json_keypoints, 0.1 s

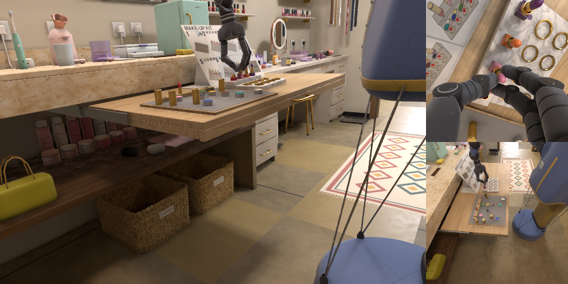R 636 -191 899, -17 -5 -98, -95 -24 18, 0, tips 0 -9 174, 15 15 178, -15 1 174. Base. Camera 164 985 987, 44 -84 -31, -89 -44 -7
{"arm": {"points": [656.1, -184.3, 1016.8, 645.3, -188.3, 897.0, 626.2, -193.2, 900.5], "thumb": [0.0, -8.7, 174.4], "index": [15.2, 15.2, 178.1], "middle": [-15.2, 0.6, 173.7]}, "base": [0.0, 0.0, 0.000]}

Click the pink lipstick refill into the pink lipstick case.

{"arm": {"points": [656.5, -184.5, 1012.5, 645.5, -188.5, 892.6, 626.5, -193.4, 896.2], "thumb": [0.0, 7.2, 166.4], "index": [15.2, -2.8, 171.1], "middle": [-15.2, -6.4, 170.7]}}
